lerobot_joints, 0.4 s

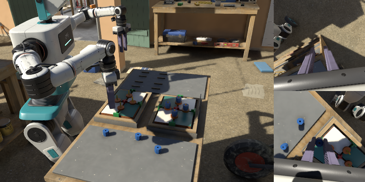R joints 93 62 -87 121 -85 94 -138, 383 -259 106, -1 0 -100, -30 95 0, 24. L joints 102 82 -93 113 95 -98 -6, 377 411 126, 0 0 -100, 60 80 0, 29. Torso joints 367. Camera 556 -1146 659, -6 87 -48, 100 4 -4
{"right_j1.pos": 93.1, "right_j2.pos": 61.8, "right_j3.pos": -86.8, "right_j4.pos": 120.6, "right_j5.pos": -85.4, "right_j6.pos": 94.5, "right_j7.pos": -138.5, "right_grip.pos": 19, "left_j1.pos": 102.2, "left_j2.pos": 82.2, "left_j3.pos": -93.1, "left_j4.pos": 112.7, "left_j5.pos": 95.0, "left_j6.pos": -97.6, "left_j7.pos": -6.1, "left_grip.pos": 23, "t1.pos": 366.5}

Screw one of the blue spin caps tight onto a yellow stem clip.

{"right_j1.pos": 91.4, "right_j2.pos": 49.1, "right_j3.pos": -86.2, "right_j4.pos": 114.5, "right_j5.pos": -87.1, "right_j6.pos": 93.9, "right_j7.pos": -158.2, "right_grip.pos": 0, "left_j1.pos": 102.2, "left_j2.pos": 82.3, "left_j3.pos": -93.0, "left_j4.pos": 112.7, "left_j5.pos": 95.0, "left_j6.pos": -97.6, "left_j7.pos": -6.1, "left_grip.pos": 23, "t1.pos": 366.6}
